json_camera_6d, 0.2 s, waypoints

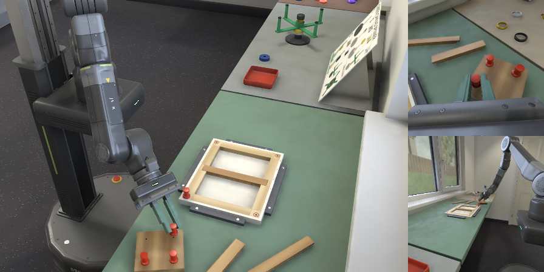R -77 218 1023, 46 87 -16, -82 35 -45, 17. Base. Camera 856, -1 -79 -61
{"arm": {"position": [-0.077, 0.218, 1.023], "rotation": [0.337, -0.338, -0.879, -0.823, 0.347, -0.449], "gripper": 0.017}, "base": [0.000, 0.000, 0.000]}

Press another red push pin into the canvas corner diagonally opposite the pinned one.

{"arm": {"position": [-0.062, 0.190, 1.020], "rotation": [0.355, -0.344, -0.870, -0.803, 0.365, -0.472], "gripper": 0.000}, "base": [0.000, 0.000, 0.000]}
